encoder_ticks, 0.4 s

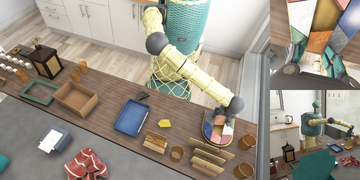R joints 106 1 60 75 135 69 79, 726 222 49, -30 12 -95, -37 -93 0, 63. Torso joints 572. Base. Camera 1312 -231 1002, -62 -7 -78, -8 100 -2
3253,2055,2727,2903,3585,2835,2946,63,572,0,0,2048

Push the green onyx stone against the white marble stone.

3255,2055,2728,2903,3586,2838,2947,62,572,0,0,2048
